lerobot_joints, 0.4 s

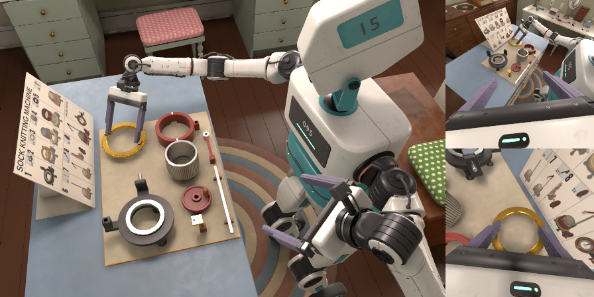R joints 50 48 -21 57 -99 83 -59, 620 -423 62, 42 48 -77, 75 -66 0, 105. L joints 91 71 -32 107 -46 97 3, 339 227 430, 22 -73 -64, -86 -45 22, 128. Torso joints 362. Base. Camera 612 559 1161, -22 -57 -79, -93 38 -2
{"right_j1.pos": 50.2, "right_j2.pos": 48.2, "right_j3.pos": -20.5, "right_j4.pos": 57.4, "right_j5.pos": -98.6, "right_j6.pos": 83.0, "right_j7.pos": -58.5, "right_grip.pos": 82, "left_j1.pos": 90.9, "left_j2.pos": 71.1, "left_j3.pos": -31.7, "left_j4.pos": 106.7, "left_j5.pos": -45.9, "left_j6.pos": 97.1, "left_j7.pos": 3.4, "left_grip.pos": 100, "t1.pos": 362.1, "forward.pos": 0.0, "left.pos": 0.0, "turn_left.pos": 0.0}

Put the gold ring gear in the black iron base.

{"right_j1.pos": 50.4, "right_j2.pos": 50.8, "right_j3.pos": -19.5, "right_j4.pos": 76.1, "right_j5.pos": -103.3, "right_j6.pos": 83.3, "right_j7.pos": -32.7, "right_grip.pos": 89, "left_j1.pos": 90.8, "left_j2.pos": 71.3, "left_j3.pos": -31.6, "left_j4.pos": 106.7, "left_j5.pos": -45.7, "left_j6.pos": 97.1, "left_j7.pos": 3.4, "left_grip.pos": 100, "t1.pos": 362.0, "forward.pos": -0.1, "left.pos": 0.1, "turn_left.pos": 0.0}
